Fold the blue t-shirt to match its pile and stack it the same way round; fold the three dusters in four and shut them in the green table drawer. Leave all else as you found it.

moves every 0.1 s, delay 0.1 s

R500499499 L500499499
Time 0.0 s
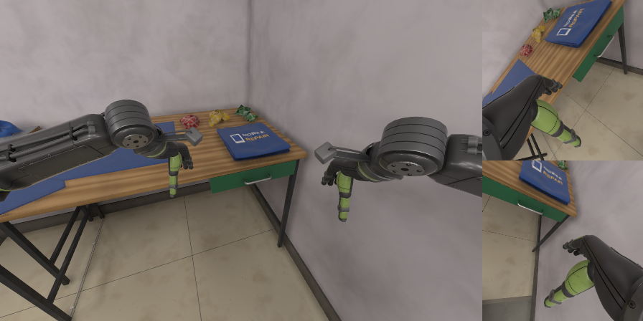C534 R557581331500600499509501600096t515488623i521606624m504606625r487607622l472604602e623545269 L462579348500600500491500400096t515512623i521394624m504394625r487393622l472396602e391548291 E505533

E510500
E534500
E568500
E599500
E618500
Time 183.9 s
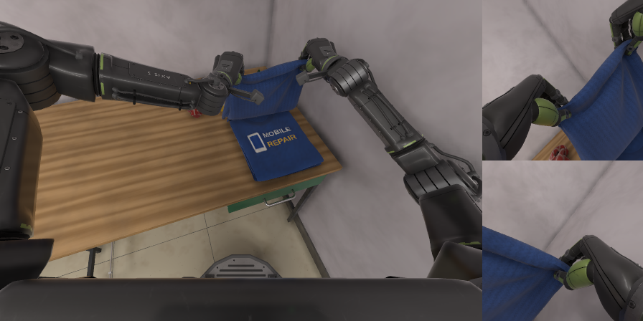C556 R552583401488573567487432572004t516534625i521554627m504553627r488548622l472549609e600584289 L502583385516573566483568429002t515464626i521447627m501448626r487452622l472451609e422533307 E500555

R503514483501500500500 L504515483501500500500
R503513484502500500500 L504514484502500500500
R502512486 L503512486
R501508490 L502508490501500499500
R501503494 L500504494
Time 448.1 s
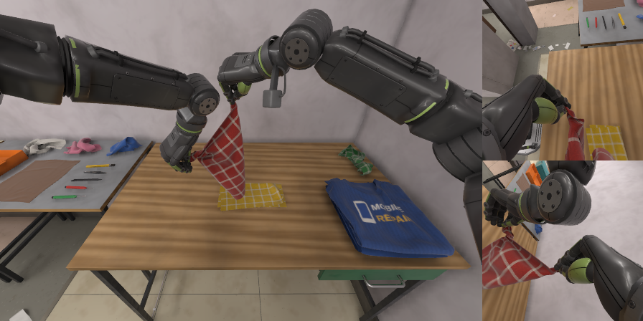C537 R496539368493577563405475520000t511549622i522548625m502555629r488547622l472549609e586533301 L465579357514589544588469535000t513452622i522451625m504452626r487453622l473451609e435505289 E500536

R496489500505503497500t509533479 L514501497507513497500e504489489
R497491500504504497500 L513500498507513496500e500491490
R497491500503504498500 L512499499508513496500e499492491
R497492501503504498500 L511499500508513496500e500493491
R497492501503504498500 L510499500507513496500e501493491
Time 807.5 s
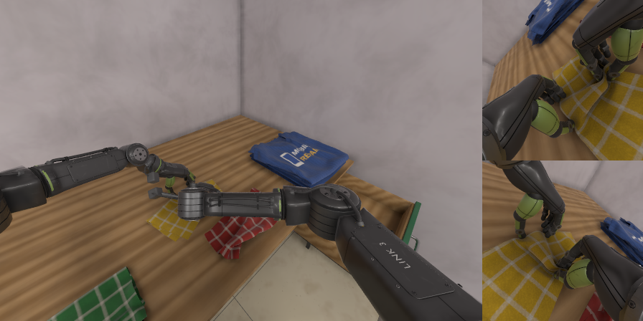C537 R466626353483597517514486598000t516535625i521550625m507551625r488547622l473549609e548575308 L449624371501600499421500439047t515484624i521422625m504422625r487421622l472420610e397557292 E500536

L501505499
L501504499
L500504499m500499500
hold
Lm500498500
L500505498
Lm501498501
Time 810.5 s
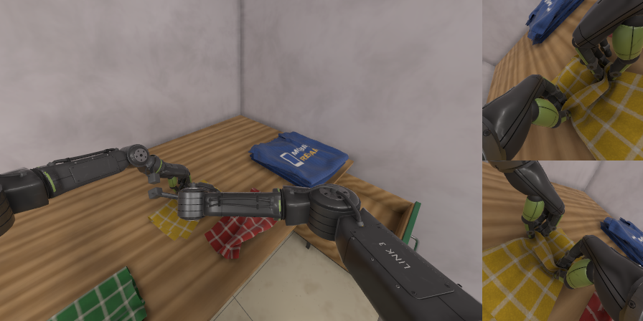C537 R466626353483597517514486598000t516535625i521550625m507551625r487547622l473549609e547575309 L450625371502600499421501438003t515464625i521443625m504449626r487453621l472449609e397558293 E500536

Lt501481493i499509497m501506497r500500501
Lt503467484i499517494m501510495l501500500
L500504498t505459476i498522490m501514493r500501500l500501500
Lm501513493
hold
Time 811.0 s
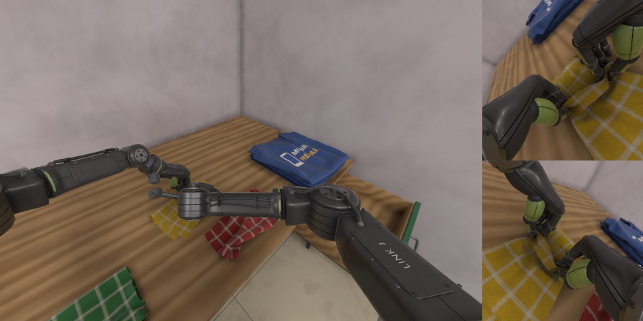C537 R466626353483597517514486598000t516535625i521550625m507551625r488547622l473549609e547575309 L450625371502600499421501439000t517459624i523444625m504450626r487453622l473451609e397558293 E500536

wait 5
L500505497
hold
hold
L500504497
hold
hold
hold
L500505497
hold
hold
L499503496t502466481i497518492m500509495r500497501l499497501
L499502496498500501500t499489494i498502498m499493499r499488501l497486502
L499501497t497517500i497484500m498479500r498470502l499473502
L500500498t496529501i497479500m499475500r499472500l501473500
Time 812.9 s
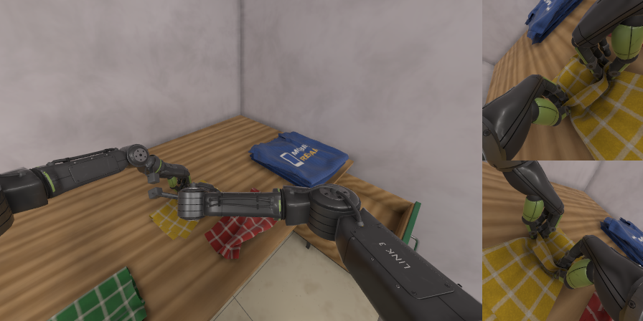C537 R466626353483597517514486598000t516535625i521550625m507551625r488547622l473549609e547575309 L449625371501600498421500438000t518457623i524442625m505446625r487445623l470442611e397558293 E500536

L500499498500500501500t498533502i497476500m499479500r501481499l502484499
L501498498t499517500i498481499m500480499r502492498l502492498
L501497499t500505500i498487499m500485499l501495499
L501496500i499494500m500494500
L501496499i501504501m500503501
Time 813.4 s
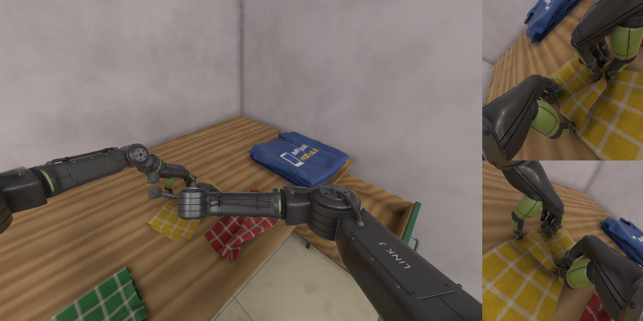C537 R466626353483597516514486598000t516535625i521550625m507551625r488547622l473549609e548575308 L449625370500600498421499438059t515487624i520413624m504413624r488420622l472418610e397557292 E500536

L500495498t500495500i501503501m500500501
L500494498t500488499i501506501m500500501
L500493498t501481497i500508500m500502500
L501492497t501482496i500510499m500505499r500501500l500501500
L502490496t500511501i500501500m500504500r500499500l500500499
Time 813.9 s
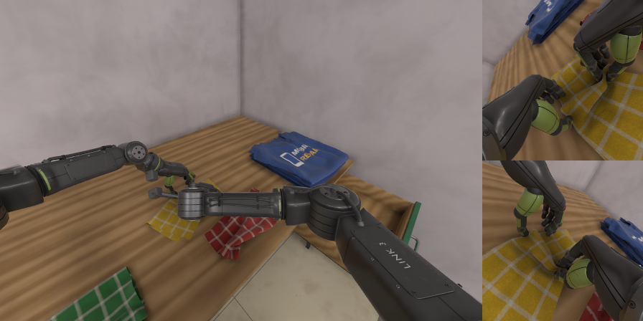C537 R466626353483597517514486598000t516535625i521550625m507551625r488547622l473549609e548575308 L449622370500600498421499439039t516472623i521421625m504416625r488419622l472417610e396556292 E500536

L503490495i500497500
L502492495t499516502r500499500l500499500
L502495497i500498500
hold
hold
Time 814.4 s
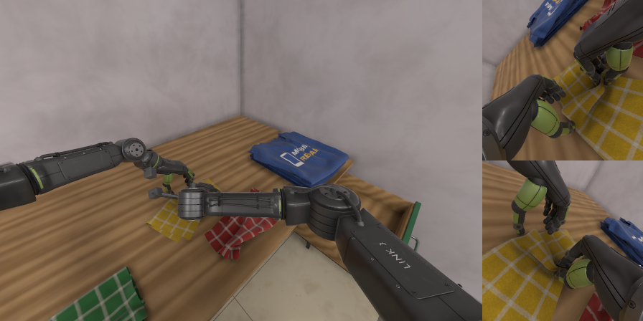C537 R466626353483597517514486598000t516535625i521550625m507551625r488547622l473549609e548575308 L449619368500600498421499438052t515486624i521420625m504419625r488419622l472417609e395554291 E500536

L501499499
Lt500502500i500498500m500498500r500498500l500498500
R501500499500499501500 L501499498
R501500499500497502500 L501499498500499500500
R501500499500495502500 L501500497
R501500499501494502500 L502500496500498500500
R501500499501493502500 L502500496500497500500
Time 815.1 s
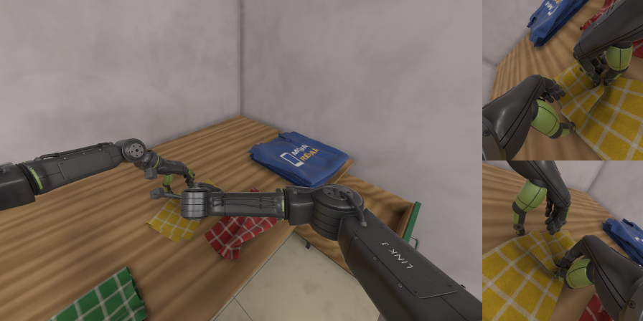C537 R466626353481597516510486598000t516535625i521550626m507551625r488546621l473549609e550575309 L449619368500600498422499438055t515488624i521418625m504418625r488417622l472415609e395554290 E500536

R502500500500493503500 L501500496
R502500500500495503500 L501500497500498500500
R501500500500497502500 L501500498
R501500500500498501500
hold
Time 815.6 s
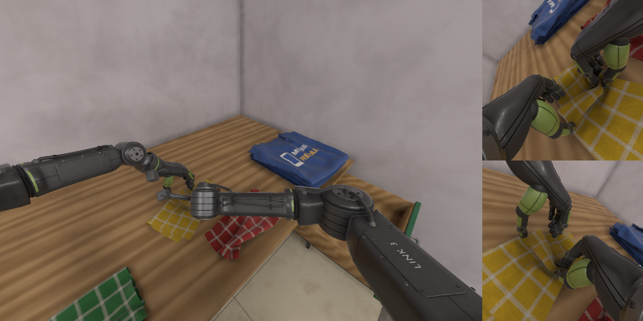C537 R466626353476596514501486599000t516535625i521550626m507551625r488545621l473549609e554576309 L450620367501600498424499435056t515488624i521418625m504417625r488417622l472415609e394554289 E500536

hold
L501507499e501500500
L501514499
L501513499
L501508499
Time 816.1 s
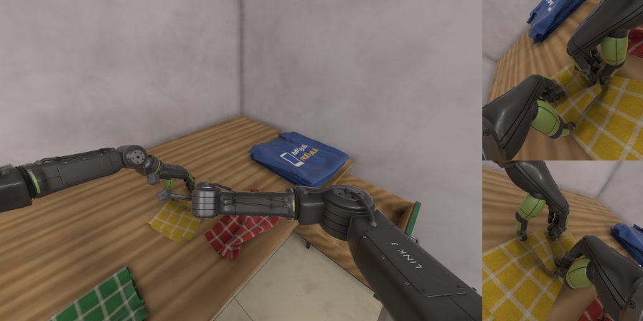C537 R466626353476596514500486599000t516535625i521550626m507551625r488545621l473549609e555576309 L450623366501600498424499435056t515488624i521418625m504417625r488417622l472415609e394554290 E500536

L501503499
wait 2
L500503499
L500504499
L500505498
hold
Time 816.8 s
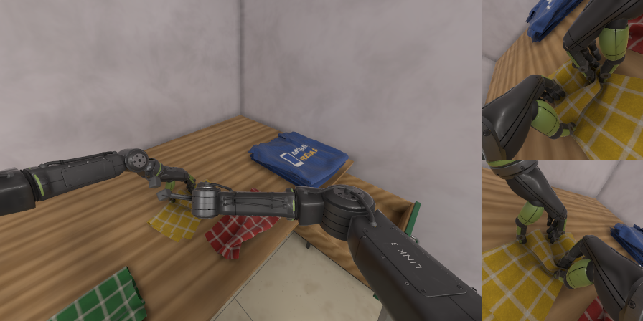C537 R466626353476596514500486599000t516536625i521550626m507551625r488545621l473549609e555576309 L450625367501600498424500435056t515489624i521418625m504418625r488417622l472415609e394556290 E500536

L500504498
hold
hold
Li501499500
Lm500498501
L500503498
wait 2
Lt500494500i499505500m500504500r500505500l500505500
hold
L500504498i500505500m500505500r500505500l500504500
Lt500495500i500505500m500504500r500505500l500504500
Lt500496500i500505500m500504500r500505500l500505500
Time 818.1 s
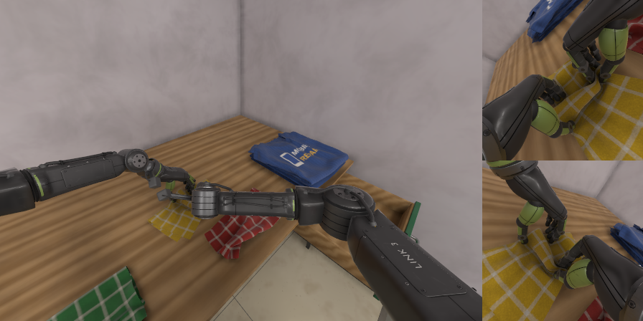C537 R466626353476596514500486599000t516536625i521550626m507551625r488545621l473549609e554576309 L450625367501600498424500435049t515485624i521421625m504421625r488422622l472420609e394556290 E500536

Lt500496500i500505500m500504500r500505500
Lt500496500i500505500m500504500r500505500l500505500
Lt500496500i500505500m500504501r500505500l500505500
Lt500496500i500505500m500504501r500505500l501505500
Lt500501500i500505500m500504500r500505500l501505500
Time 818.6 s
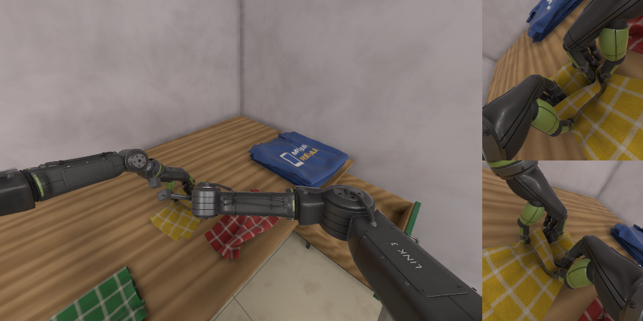C537 R466626353476596514500486599000t516536625i521550626m507551625r488545621l473549609e554576309 L450625367501600498424500435039t515481624i521427625m504427625r488430622l472427609e394556290 E500536

Li500505500m500505500r500505500l500505500
Li500505500m500505500r500505500l500505500
Li500505500m500504500r500505500l500505500
Li500505500m500504500r500505500l500506500
Li500505500m500504500r500505500l500505500
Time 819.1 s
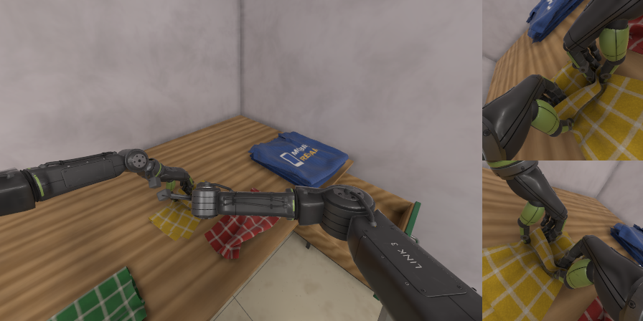C537 R466626353476596514500486599000t516536625i521550626m507551625r488545621l473549609e554576309 L450625367501600498424500435032t515481624i521433625m504434625r488438622l473435609e394556290 E500536

Li500505500m500504500r500505500l500506500
Li500506500m500504500r500505500l500506500
Li500506500m500504500r500505500l500506500
L499505498i500506500m500504500r500505500l500506500
Li500506499m500504500r500505500l500506500
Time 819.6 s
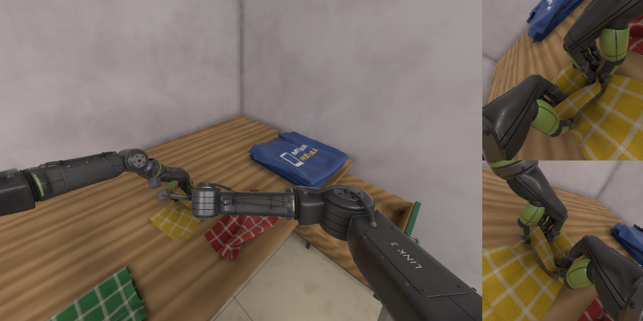C537 R466626353476596514500486599000t516536625i521550626m507551625r488545621l473549609e554576309 L450625367502600498424500435026t515481624i521440626m504440625r488446622l472445610e394556290 E500536

L499504497i500507499m500504500r500506500
L499504497i500506500m500504500
Lm500504500
Li500505499m500504500
Li500505498m500504500
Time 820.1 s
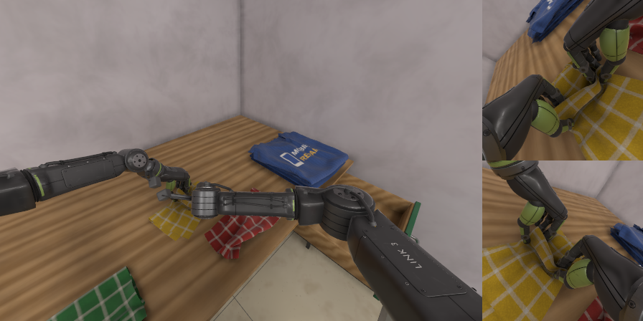C537 R466626353476596514500486599000t516536625i521550626m507551625r488545621l473549609e554576309 L450625367501600498424500435019t515481624i521448626m504447625r488453622l472450610e394556290 E500536

Li500504499m500504501l500501500
Lm500504501
L500504498t501479497i499505498m500501499
Lt503463489i498513493m500504496
Lt505453481i498519490m501508495
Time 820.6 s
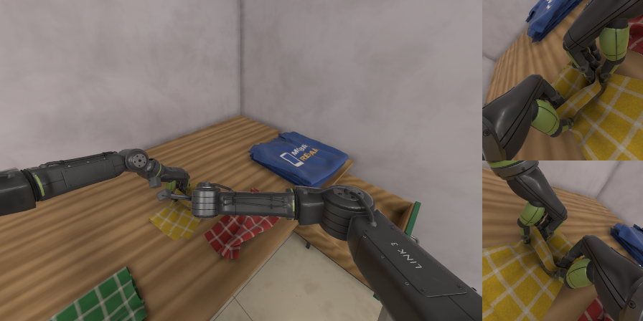C537 R466626353476596514500486599000t516536625i521550626m507551625r488545621l473549609e554576309 L450625367501600498424499435009t515478624i521454624m504454624r488453622l472451610e394556290 E500536

Li497518490
Li497520489m502510496
Lt505460480m503510495
hold
hold
Lt505460480
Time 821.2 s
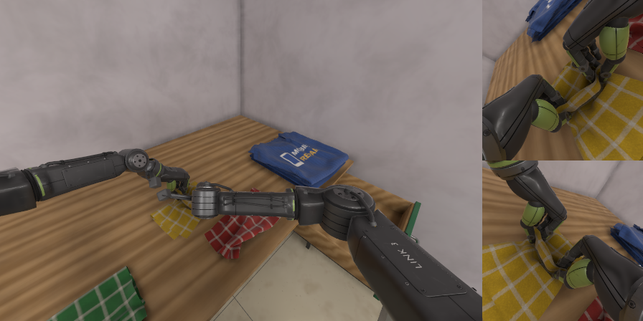C537 R466626353476596514500486599000t516536625i521550626m507551625r488545621l473549609e555576309 L450625367501600498424499435000t515467624i521454624m503454624r488453622l472451610e394556291 E500536

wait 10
R501497499500502499500 L500500498500501499500
R501494499500504499500 L500496498501503498500
R500489499500505499500 L500491499501505497500
R500485499500507498500 L501485499501506496500
R500482498500508497500 L501481499501506496500
R500481498500508497500 L500480499501506496500
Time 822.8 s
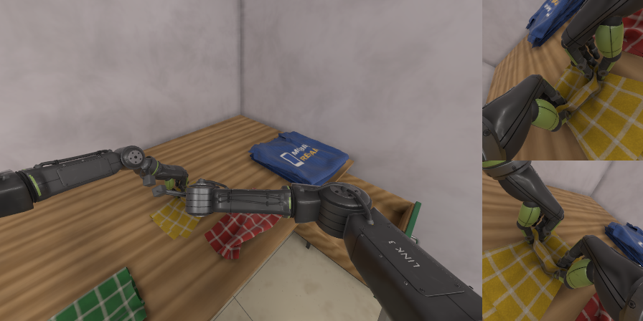C537 R466622353479597515508486599000t516536625i521550626m507551626r487547622l473549609e552574309 L450622366505600499420503440000t515466624i521453625m503454624r488453622l472451610e393557289 E500536

R501480499500507497500 L500478499501507496500
R501479499501506497500 L500477499500507495500
R501476498501506497500e488483501 L500476499500507495500
R501474498501506497500 L501474499499507495500e503496503
R502474498501506497500e493487499 L501473499499507495500e505494504
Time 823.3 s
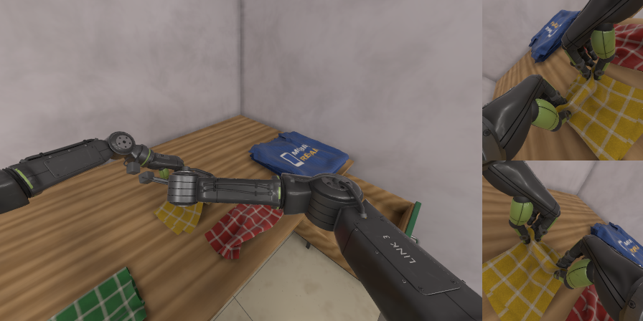C537 R466611352487597518519485597000t516536625i521550625m507551626r487547622l473549609e545567309 L450611366513599499414511450000t516466623i521452625m503454624r488453622l472451610e392557288 E500536

R502473498501505498500e490487499 L501472499500507495500e506494504
R503474498500504498500e492481500 L501474498500506497500
R502471498500503498500e494474500 L501471499500504498500
R503472497e497475499 L502471498e503494504
R504473497e501476499 L503472497e502492502
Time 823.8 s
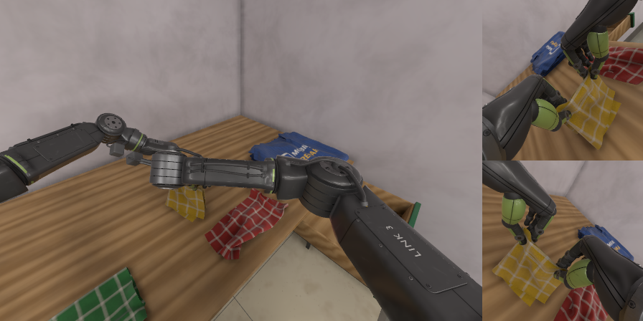C537 R467598352492598520527483595000t515536625i521550626m507552626r487547622l473549609e542558309 L450598366520598496410517460000t516466623i521452625m503454624r488453622l472451610e394554289 E500536

R505472497e503474499 L504471497e502489499
R505471496e503476498 L505470497e502487500
R505476496e502479498 L504476497e503490500
R503482497e501481497 L503482498
R502490498e499489498 L502491498
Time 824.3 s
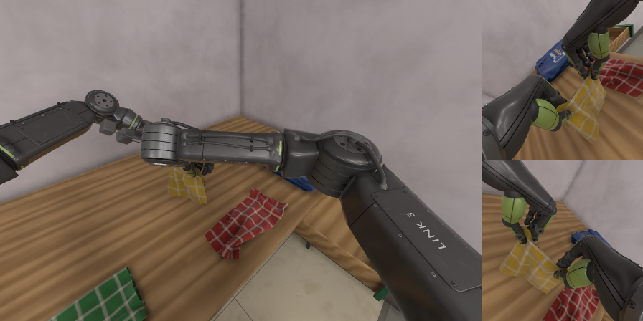C537 R469584351493598520527483595000t515536625i521550626m507552626r487547622l473549609e543545309 L452583365520598496410517460000t516466623i521452625m503454624r488453622l472451610e394548289 E500536

Re500496499
hold
hold
L501498499
hold
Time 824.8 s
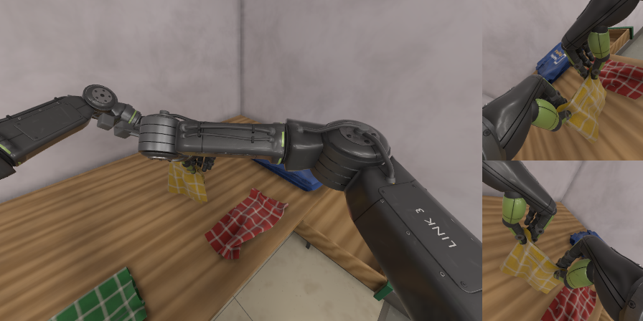C537 R469582351493598520527483595000t515536625i521550626m507552626r487547622l473549609e543541308 L452581365520598496410517460000t516466623i521452625m503454624r488453622l472451610e395547289 E500536

hold
hold
hold
hold
hold
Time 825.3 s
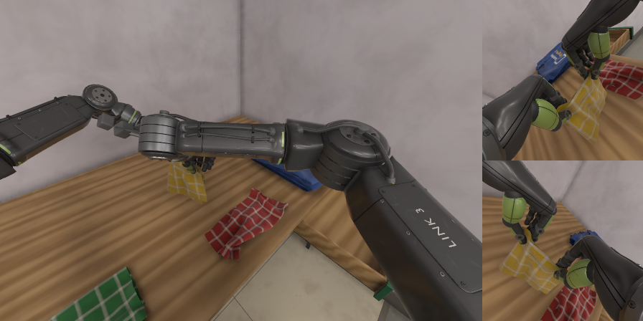C537 R469582351493598520527483595000t515536625i521550626m507552626r487547622l473549609e543541308 L452581365520598496410517460000t516466623i521452625m503454624r488453622l472451610e395546289 E500536

hold
hold
hold
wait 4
R506499498501498500500 L504498497500497500500
R511498496502496500500 L509497494500494501500
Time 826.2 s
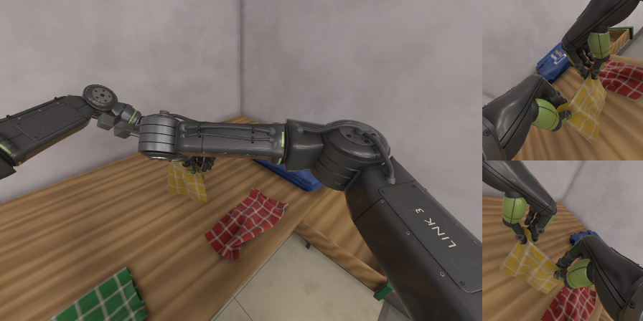C537 R469582351493598520527483595000t515536625i521550626m507552626r487547622l473549609e543541308 L452581365520598496410517460000t516466623i521452625m503454624r488453622l472451610e395547289 E500536

R517497494503494499500 L514496491500491502500
R520496492503492499500 L518495488501488502500
R521496492503491499500 L519495487501486502500
R521496493503490499500 L519496487500487502500
R521497493503490499500e530497499 L519496488500487502500e498484492
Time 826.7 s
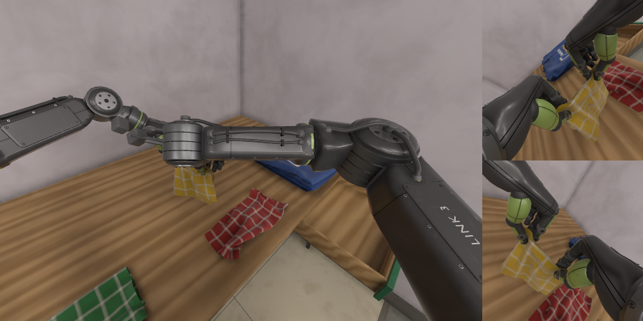C537 R477581348492597524515478596000t516536625i521550626m507552626r487547622l473549609e555541309 L459580360517598500418514444000t516466623i521452625m503454624r488453622l472451610e391543285 E500536

R521497493503491499500 L519496488500487502500e500480493
R521496492503491499500 L520495487500487502500e503481496
R521496492503490499500 L520496487500486502500
R521497493503490499500 L519496488500486502500
R521497493503491499500 L520496488500487502500
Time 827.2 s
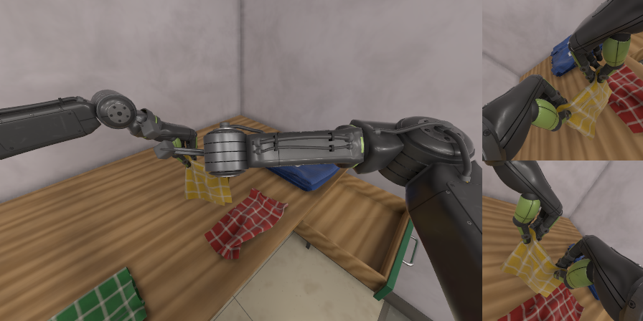C537 R487579345489596528497472596000t516536625i521550626m507552626r487547622l473549609e572540308 L469578354513599504434511426000t516465623i521452625m503454624r488453622l472451610e391533282 E500536

R521497493503491499500 L520496487500487502500
R521496493503491499500 L520496487500486502500
R522497492503491499500e531500488 L519496488500486502500e518477503
R522497492504490498500 L519496488500487502500
R521497493504490498500 L519496488500487502500
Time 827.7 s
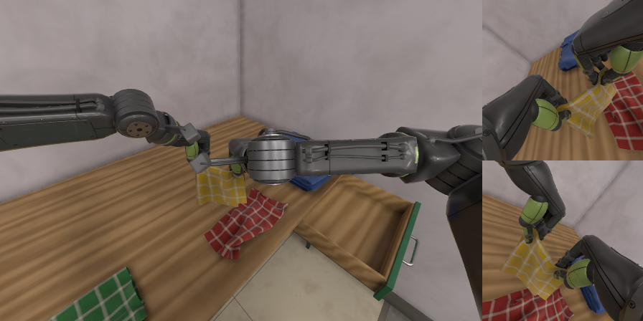C537 R498578342486594531480467592000t516536625i521550626m507551626r487547622l473549609e588541303 L478577348507599507454509412000t516465623i521451625m503454624r488453622l472451610e398522283 E500536

R520497493503491499500 L519496488501487502500
R517497494502493500500 L515496490501489502500i497524487
R512497495502495500500 L511497493500492501500
R506498497501497499500 L506498496500495501500
L501499498
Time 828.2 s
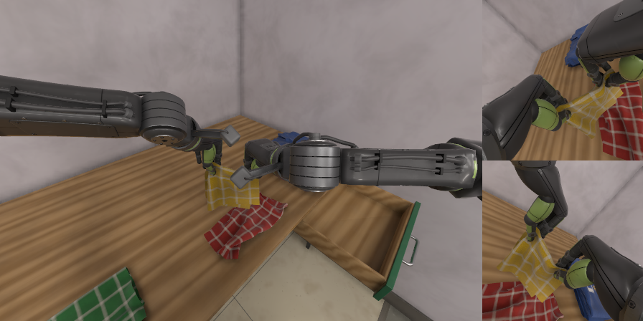C537 R507577339483593534467462586000t516536625i521550626m507551626r487547622l473549609e602543296 L486576344502600509472509404000t516465623i521451625m503454624r488453622l472451610e408514285 E500536

R500499500500500500500 L500499498500500500500
hold
L500499499
hold
hold
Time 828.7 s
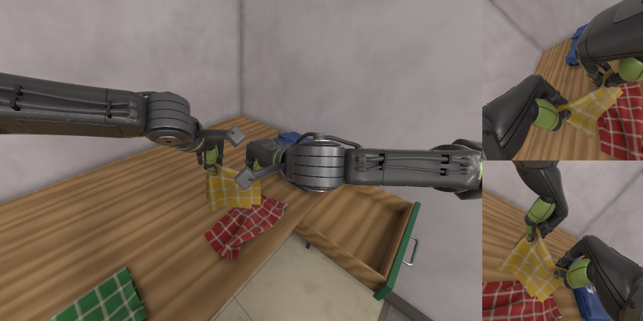C537 R508577339483593534465462586000t516536625i521550626m507551626r487547622l473549609e603543295 L486576343502600509474509404000t516465623i521451625m503454624r488453622l472451610e409514285 E500536

hold
B501499497
B506496488
B512491474
B518487460
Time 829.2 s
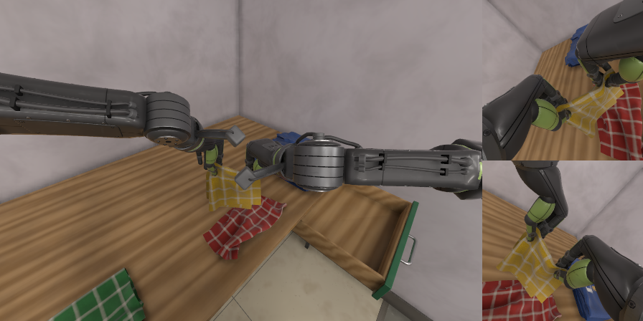C536 R508577340483593534466462586000t516536625i521550626m507551626r487547622l473549609e603543296 L487576343502600509474509404000t516465623i521451625m503454624r488453622l472451610e409514286 E500536

B523483449
B527479439
B530476432
R501499498 B532474427
B533474425
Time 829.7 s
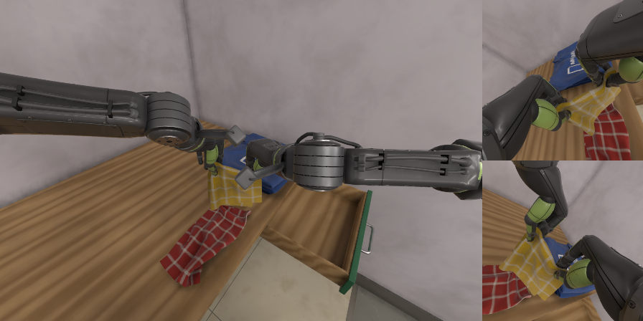C537 R508577340483593534466462586000t516536625i521550626m507551626r487547622l473549609e603543295 L487576343502600509474509404000t516465623i521451625m503454624r488453622l472451610e409514286 E500536

B533474425
B531475428
B528477433
B525480441
B521484452
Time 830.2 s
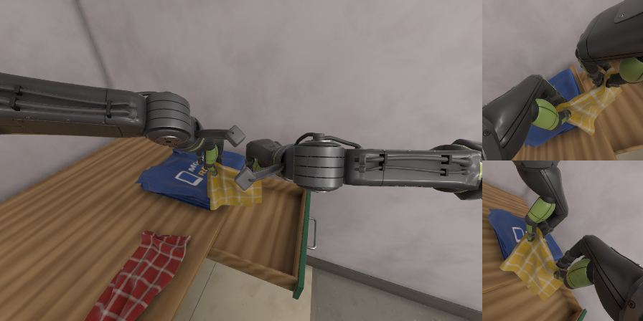C537 R508577339483593533466462586000t515536625i521550626m507551626r487547622l473549609e602543294 L486576343502600508474509404000t516465623i521452625m503454624r488453622l472451610e409514285 E500536

B516488465
B510492477
hold
hold
hold
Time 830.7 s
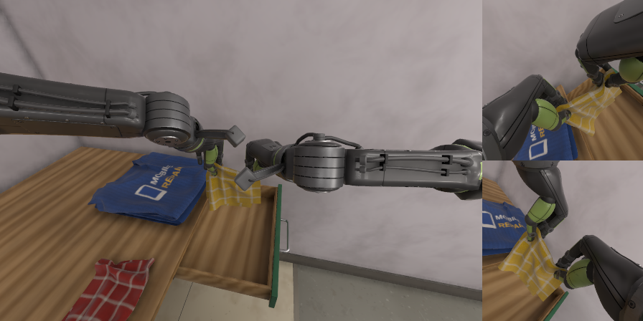C537 R507577339482593534466462586000t515536625i521550626m507551626r487547622l473549609e602543294 L486576343501600509474509404000t516465623i521452625m503454624r488453622l472451610e408513284 E500536

hold
hold
hold
hold
hold
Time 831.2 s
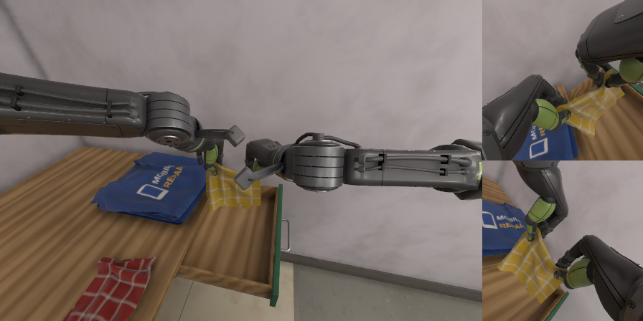C537 R508577339483593534466462586000t515536625i521550626m507551626r487547622l473549609e602543295 L486576343502600509474509404000t516465623i521452625m503454624r488453622l472451610e409514286 E500536

hold
hold
hold
hold
hold
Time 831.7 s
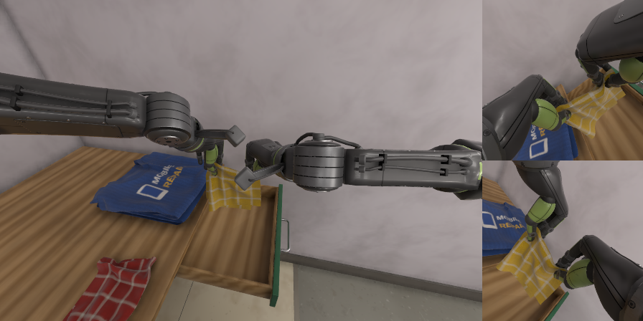C537 R508577339483593534466462586000t515536625i521550626m507551626r487547622l473549609e602543295 L486576343502600509474509404000t516465623i521452625m503454624r488453622l472451610e409514286 E500536

hold
hold
hold
hold
hold
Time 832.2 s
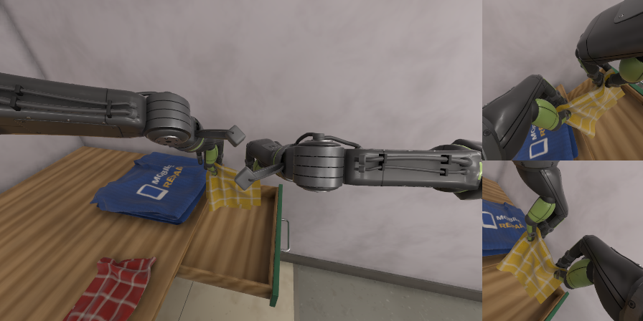C537 R508577339483593534466462586000t515536625i521550626m507551626r487547622l473549609e602543295 L486576343502600509474509404000t516465623i521452625m503454624r488453622l472451610e409514286 E500536

R500500500 L500500500
R502503505500499500500 L502503505502500499500
R504507512500497500500 L504507512504501499500
R507511521500496500500 L506512520506502498500
R508515526500495501500 L507515525508502497500
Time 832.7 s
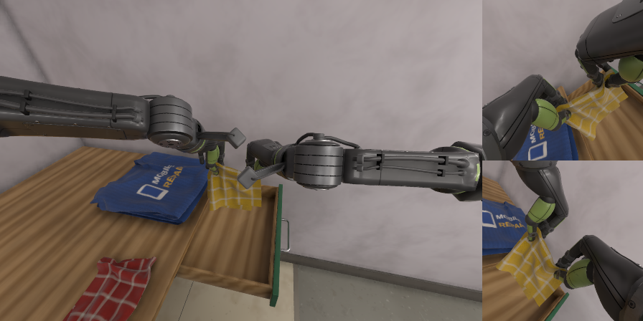C537 R508578342482593533464462585000t515536625i521550626m507551626r487547622l473549609e604545295 L487578346503599511473512404000t515465623i521452625m503454624r488453622l472451610e410515287 E500536

R509517527500494501500 L507517526509502497500
R509517527500494500500 L507517526510502497500e506517514
R508516526500494500500 L507517525510502497500
R508516525500494501500e502506499 L505518524510502497500
R507517524500494501500 L505518523510502497500
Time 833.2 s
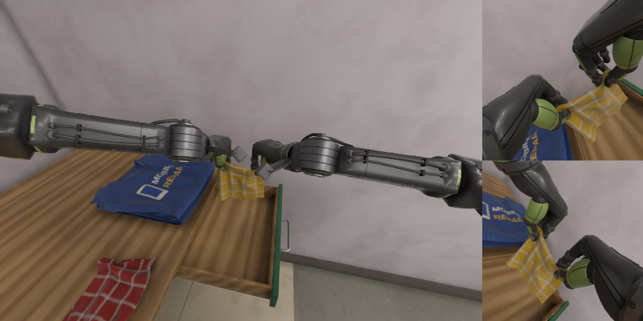C537 R512588357478593531455463581000t516536625i521550626m507551626r487547622l473549609e606552293 L491587361509596527471528409000t515465623i521452625m503454624r488453622l472451610e412524295 E500536

R506516524500495500500 L505518523509502497500
R506517523500495500500 L504518522508501497500
R505517523 L503518522507501498500
R505518521501498500500 L503517521e510519510
R504518520 L503518521e513514509
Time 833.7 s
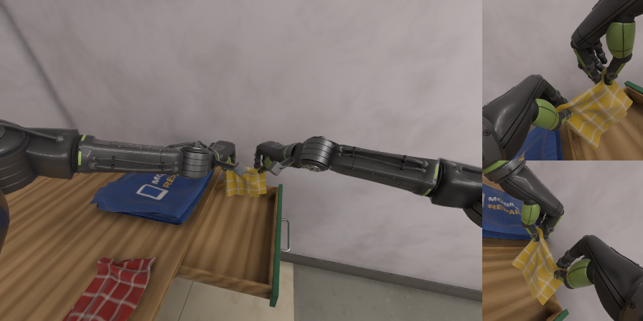C537 R516598370475593528448463577000t516536625i521550626m507551626r487547622l473549609e605555295 L495597374514590540470543415000t516465623i521452625m503454624r488453622l472451610e414539301 E500536

R505518519 L503518520
R504518519 L503518519
R504517519 L502517518
R503518517e488502508 L502517517
R503514513e489500507 L501514514
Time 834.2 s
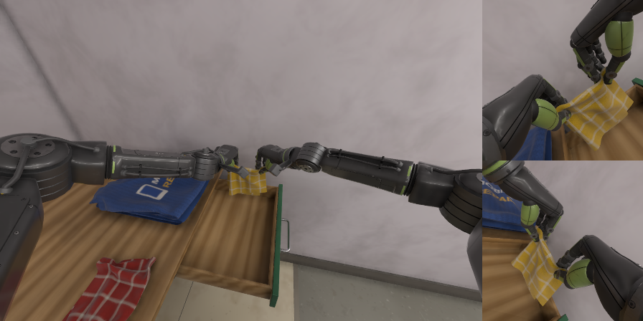C537 R518608381475593528447462576000t516536625i521550626m507551626r487547622l473549609e600558298 L497607385515590541470543415000t516465623i521452625m503454624r488453622l472451610e421547305 E500536

R502509508e492502505 L501509509e506508502
R501503503 L499503504e505502502
L499500501e503500501
Le500502500
R499499498
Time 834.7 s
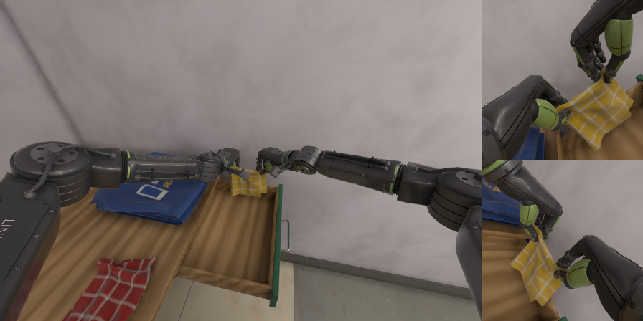C537 R519613385475592528447462576000t516536625i521550626m507551626r487547622l473549609e597559300 L498612389515590541470544415000t516465623i521452625m503454624r488453622l472451610e425551307 E500536

hold
hold
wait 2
R500501501 L500501502
R500505504 L500504505
R501509505499500500500 L501509505
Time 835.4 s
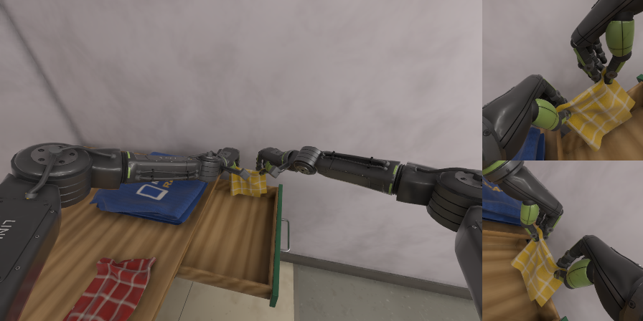C537 R519613386475592529447462576000t516536625i521550626m507551626r487547622l473549609e596559300 L498613390515590541470544415000t516465623i521452625m503454624r488453622l472451610e425551307 E500536

R500512503 L500512503
R499514497 L499514497
R498516490 L498515491
R498516486e503510498 L497516486e495511498
R496516484e506520494 L496516484
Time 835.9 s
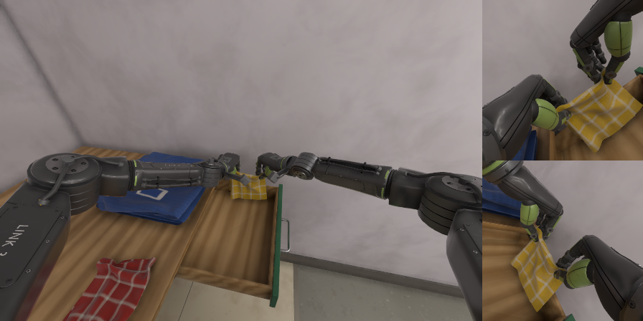C537 R519621386475593528447463577000t516536625i521550626m507551626r487547622l473549609e595563301 L498620390515590541470544415000t516465623i521452625m503454624r488453622l472451610e425557307 E500536

R496516481 L496515482
R497517480 L496516480
R496514480 L496515480
R495515480 L496516480
R495515480 L495515480
